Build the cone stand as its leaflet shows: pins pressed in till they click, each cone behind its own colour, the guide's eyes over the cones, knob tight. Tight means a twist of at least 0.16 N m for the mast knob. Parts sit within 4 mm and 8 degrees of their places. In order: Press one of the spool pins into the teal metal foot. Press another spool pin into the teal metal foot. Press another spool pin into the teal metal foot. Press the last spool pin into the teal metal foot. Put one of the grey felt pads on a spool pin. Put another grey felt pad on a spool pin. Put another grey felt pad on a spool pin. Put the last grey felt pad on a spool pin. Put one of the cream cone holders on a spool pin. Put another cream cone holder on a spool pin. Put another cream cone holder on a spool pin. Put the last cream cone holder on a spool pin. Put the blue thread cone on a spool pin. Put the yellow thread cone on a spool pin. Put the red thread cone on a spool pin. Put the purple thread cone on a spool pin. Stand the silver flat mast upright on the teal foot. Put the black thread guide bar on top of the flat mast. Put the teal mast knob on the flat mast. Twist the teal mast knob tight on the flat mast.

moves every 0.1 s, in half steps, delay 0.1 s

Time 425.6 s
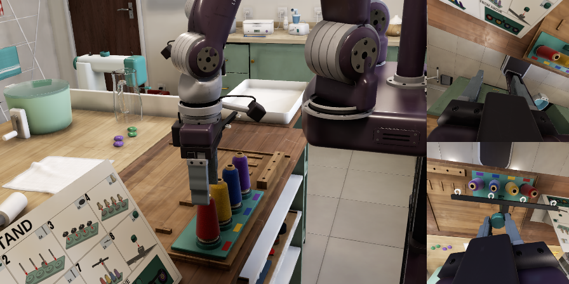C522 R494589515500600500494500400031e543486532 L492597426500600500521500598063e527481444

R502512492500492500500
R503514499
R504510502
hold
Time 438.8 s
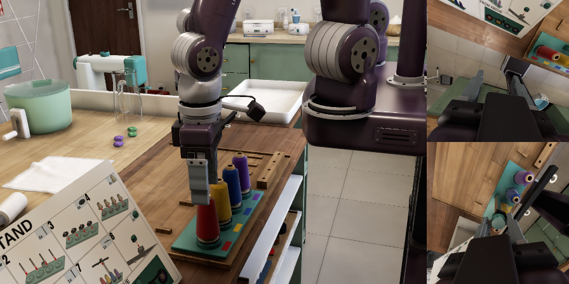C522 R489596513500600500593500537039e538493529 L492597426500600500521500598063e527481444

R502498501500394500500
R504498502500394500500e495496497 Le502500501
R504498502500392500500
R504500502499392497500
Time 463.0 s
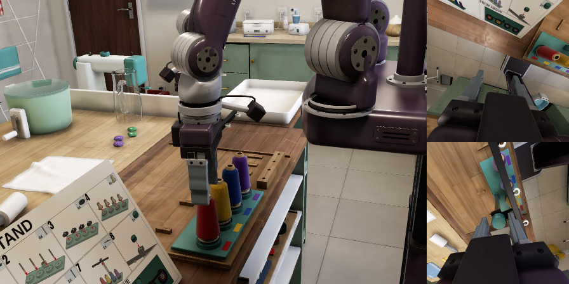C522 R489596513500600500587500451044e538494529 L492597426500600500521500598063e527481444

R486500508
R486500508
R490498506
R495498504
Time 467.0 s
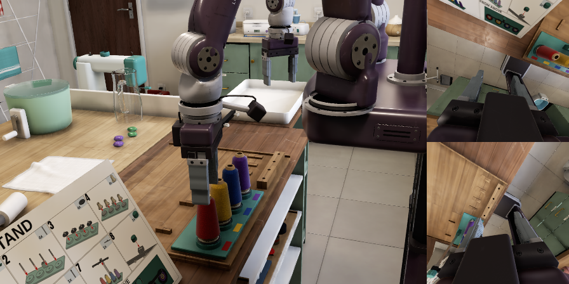C522 R548594590499600499595501532070e572476566 L492597426500600500521500598063e526481444

R571506584501478498500
R569506583501480498500
R562506575504482497500
R553504565504484497500
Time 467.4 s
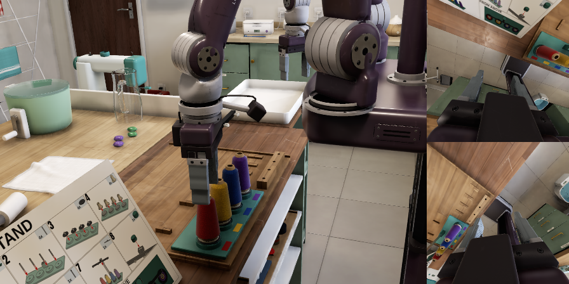C522 R563595608499600499588502547070e577478576 L492596426500600500521500598063e526481444

R538502548504488497500
R525500529502492496500
R514500517501496498500
R509500509503498499500
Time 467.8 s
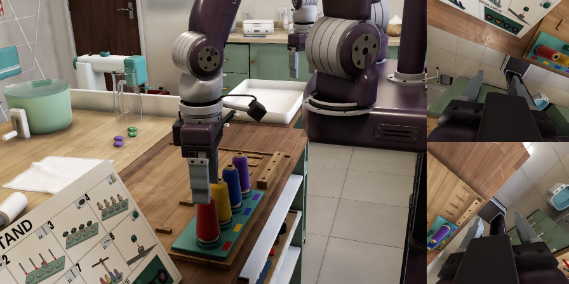C522 R570596617500600499584500554070e581480582 L492596426500600500521500598063e526481444

hold
R502498501
hold
hold
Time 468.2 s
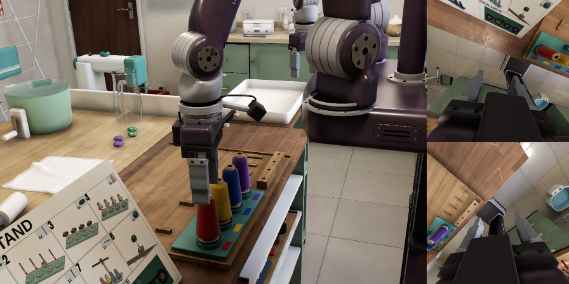C522 R570596618500600500584499554070e581480583 L492596426500600500521500598063e526481444

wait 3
R499500497
hold
R500500500
hold
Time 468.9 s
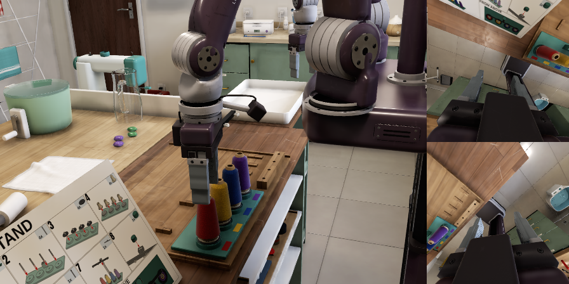C522 R570596618500600501584499554070e581480583 L492596426500600500521500598063e526481444

hold
R489496483500498500478
R475492466
R461488447500496500500
R447486430497494501500
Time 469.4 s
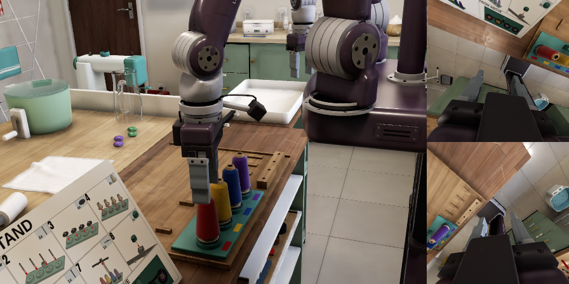C522 R567596614501600501583499555048e580479580 L492596426500600500521500598063e526481444

R438484421497494501500
R434484416499494502500
R433484414499494502500
R431484413499494502500
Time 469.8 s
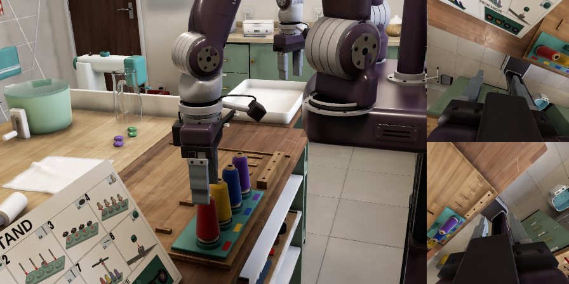C522 R554593597501600501581499559048e575476569 L492596426500600500521500598063e526481444

R432484415497492501500
R433484414496492503500
R431484413496494503500
R431484413496494503500
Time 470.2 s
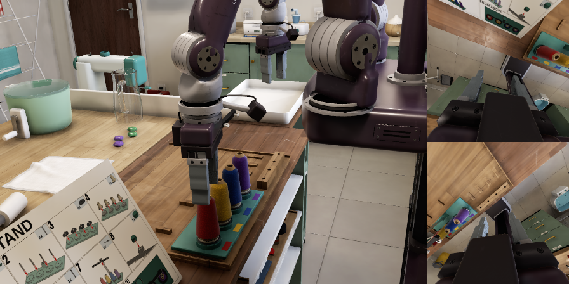C522 R540589578501600501578498563048e571474559 L492597426500600500521500598063e526481444

R431484413496494503500
R433484414497494501500
R432484415497492501500
R432486415496492503500
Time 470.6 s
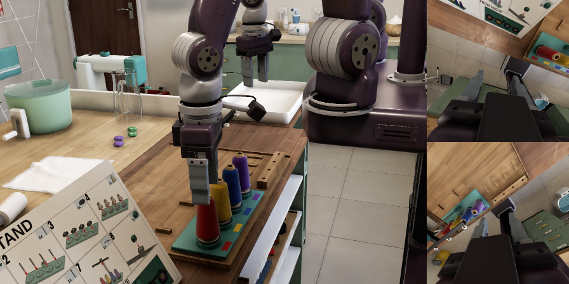C522 R525586559501600502575498567048e566474552 L492597426500600500521500598063e526481444

R433486414496494503500
R433484414496494503500
R433484414496494503500
R433484414497494501500
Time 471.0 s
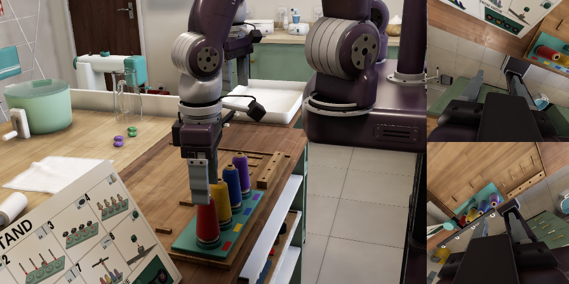C522 R510583540501600501571499570048e558476544 L492597426500600500521500598063e526481444

R431486413497492501500
R434490416499492502500
R442502427499494502500
R453516440496496503500
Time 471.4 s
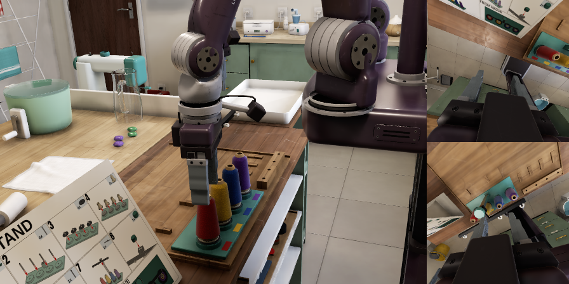C522 R495580521501600501567498574048e548482535 L492597426500600500521500598063e526481444

R473524465496498503500
R492526489
R502520501
R504510502
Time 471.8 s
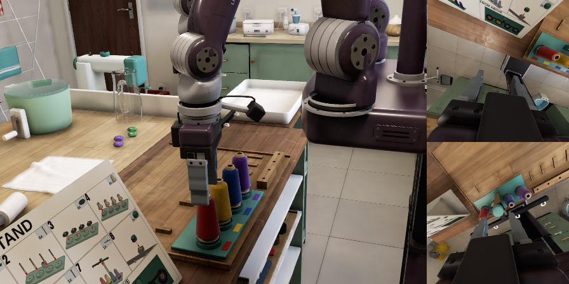C522 R488584512501600501566499575048e541488531 L492597426500600500521500598063e526481444

R504504502
hold
hold
hold
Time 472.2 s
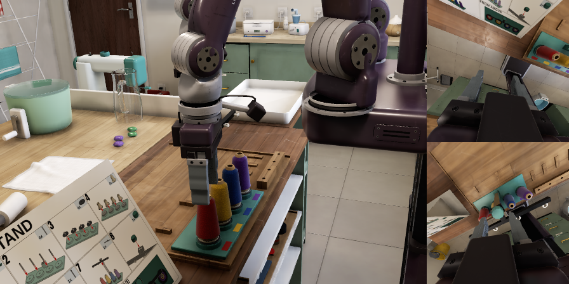C522 R489586513500600500566500575048e541489530 L492597426500600500521500598063e526481444

hold
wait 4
R504498500
hold
R504496502
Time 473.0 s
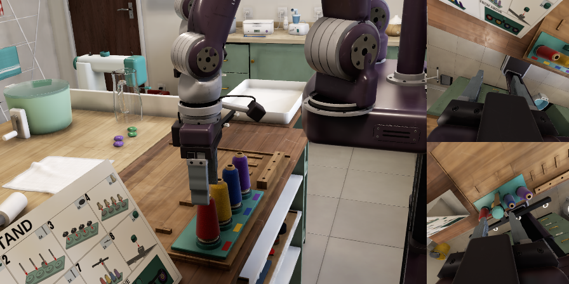C522 R489586513500600500566500575048e541489530 L492597426500600500521500598063e526481444

hold
R504498502
R504502502500500500491
R502512501
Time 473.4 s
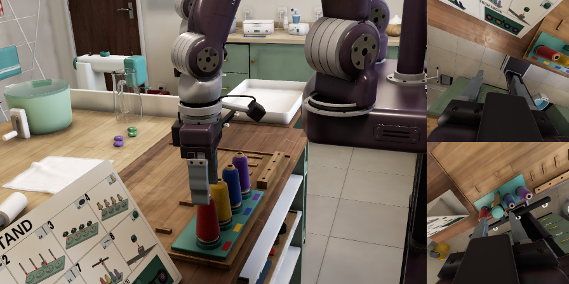C522 R489586513500600500566500575048e541488531 L492597426500600500521500598063e526481444

R502524501
R502532501
R504534502
R504530502
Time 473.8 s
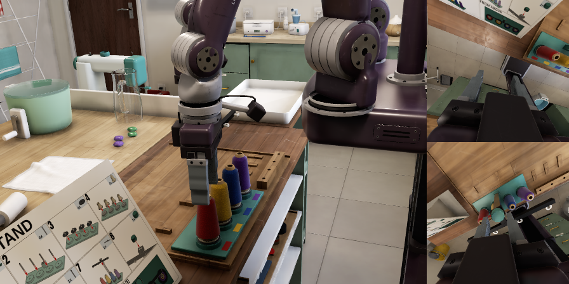C522 R489591513501600500566500575039e539491530 L492597426500600500521500598063e526481444

R504520502
R504510502
hold
hold
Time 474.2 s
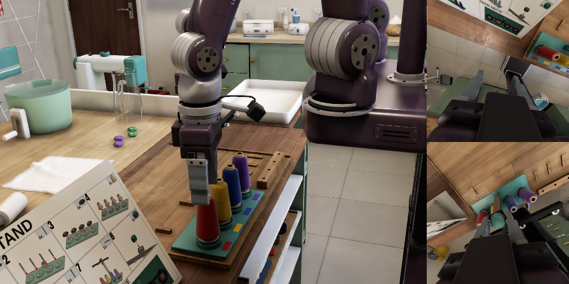C522 R488596513500600500566500575039e537493529 L492597426500600500521500598063e526481444

hold
R502498501500500500492
hold
R504498502500500500492
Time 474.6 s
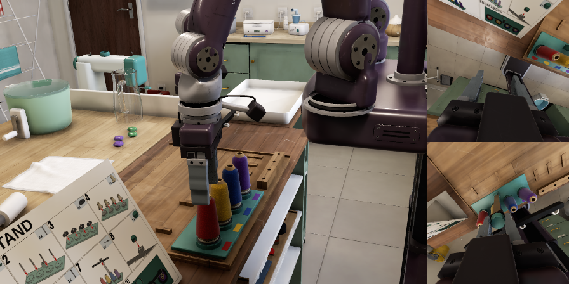C522 R488596513500600500566500575031e537494529 L492597426500600500521500598063e526481444

R504498502
hold
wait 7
R502498501500524500500
R502498501502568501500
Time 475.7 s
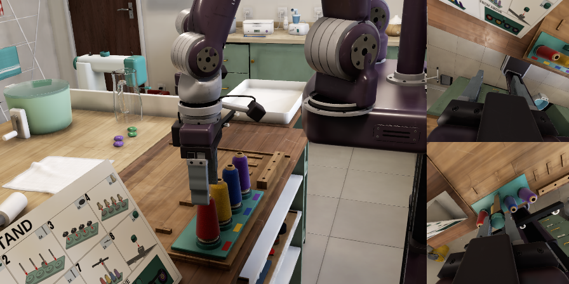C522 R488596513500600500566500575031e537494529 L492597426500600500521500598063e526481444

R504498502502574501500
R504498502500538500500
hold
R504498502500504500500
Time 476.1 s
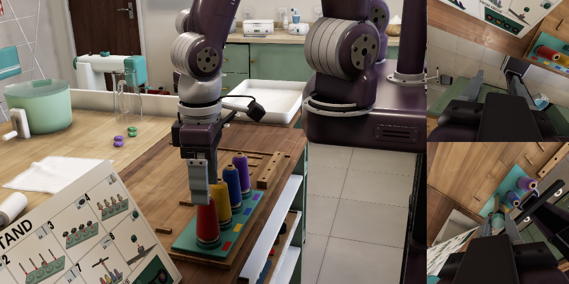C522 R488596513500600500590500545031e537494529 L492597426500600500521500598063e526481444

hold
R504498502500504500515
R504498502500504500513
hold
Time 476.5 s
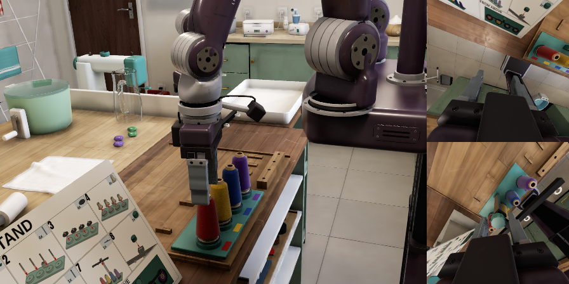C522 R488596513500600500590500543046e537494529 L492597426500600500521500598063e526481444

hold
hold
hold
R504480500500500500506
R504458502
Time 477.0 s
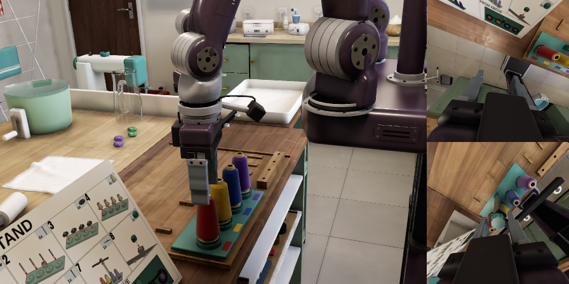C522 R488596513501600500590499543045e537494529 L492597426500600500521500598063e526481444

R508444507500498500500
R516440518
R537460545500494500500
R559484571500488500500
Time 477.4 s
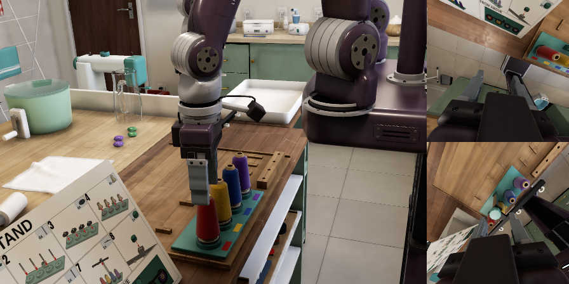C522 R491584516500600500590500544050e542487532 L492597426500600500521500598063e526481444

R569500583500486500500
R570506586501486498500
R570510586501488498500
R571510584501488498500
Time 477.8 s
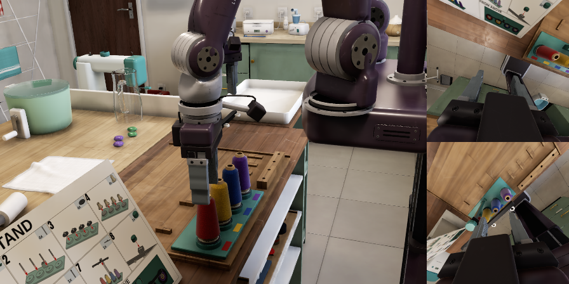C522 R505585534500600499585501553050e552480540 L492596426500600500521500598063e526481444

R571510584501486498500
R568510585503486499500
R571510586503486499500
R571510586501486498500
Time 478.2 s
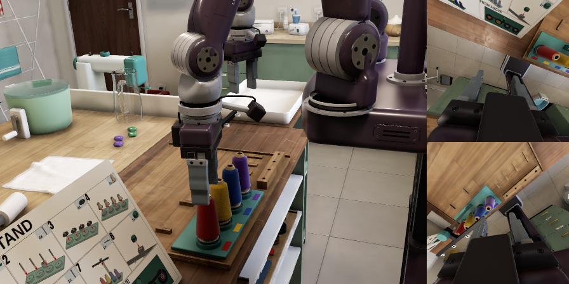C522 R519587552499600499579501561050e561476549 L492597426500600500521500598063e526481444

R571512586501486498500
R570510586503486499500
R570510586503488499500
R570512586503488499500
